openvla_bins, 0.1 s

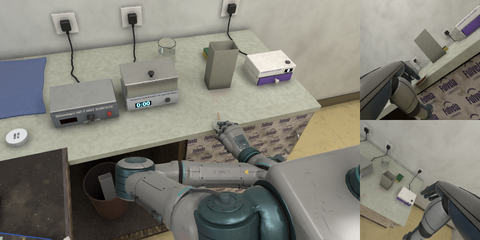R 408 -313 612, -4 74 67, -22 -66 72, 93, tips 15 -10 122, 21 103 119, 4 105 123, -13 105 119, -28 101 98. L 143 52 902, -34 7 94, 30 95 4, 39, tips 15 -8 122, 15 -91 122, 7 -34 76, -8 -29 69, -17 -31 61. Camera 1439, 5 -68 -73

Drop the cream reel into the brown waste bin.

128 128 128 128 128 128 255 128 128 128 128 128 128 128 128 128 128 128 128 128 128 128 128 127 128 131 127 129 88 128 125 128 128 131 128 128 128 128 128 128 128 128 128 128
